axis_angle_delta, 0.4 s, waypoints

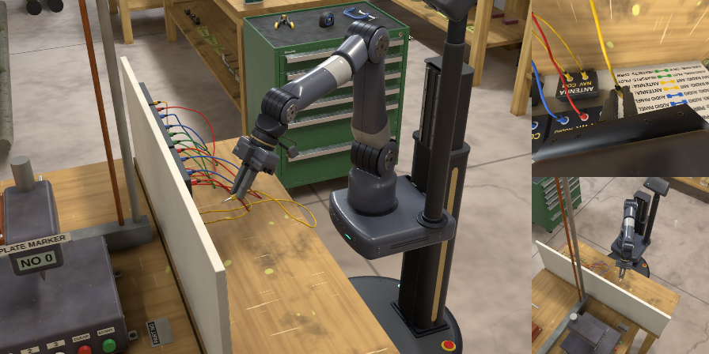R 539 224 200, 55 17 -82, -28 96 1, 11. Base. Camera 890 1478 1051, -27 -80 -53, -94 33 -3

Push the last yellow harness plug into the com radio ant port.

position: 3.7 -3.8 0.8; rotation: -0.03 -0.01 -1.00 14.3; gripper: 0.0
base: 0.0 0.0 0.0
